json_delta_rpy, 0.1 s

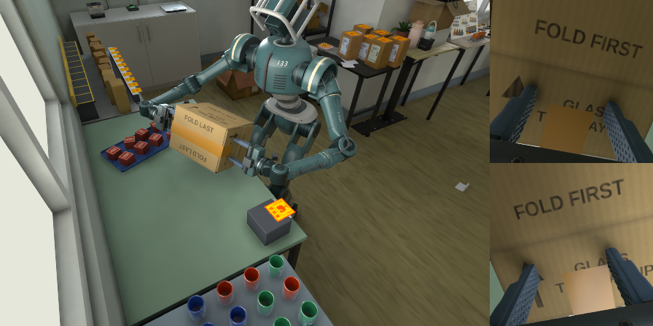R 531 -154 172, -15 99 -5, -37 0 93, 70. L 499 137 177, 2 -100 -1, 36 2 -93, 70. Base. Camera 1127 739 880, -56 -49 -66, -67 74 1

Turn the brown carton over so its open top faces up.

{"right": {"position": {"x": 1.0, "y": 1.7, "z": -1.1}, "rotation": {"roll": -0.1, "pitch": 2.5, "yaw": 0.1}, "grip": 0.63}, "left": {"position": {"x": -0.3, "y": 1.1, "z": -1.5}, "rotation": {"roll": -0.3, "pitch": 2.1, "yaw": 0.3}, "grip": 0.63}}
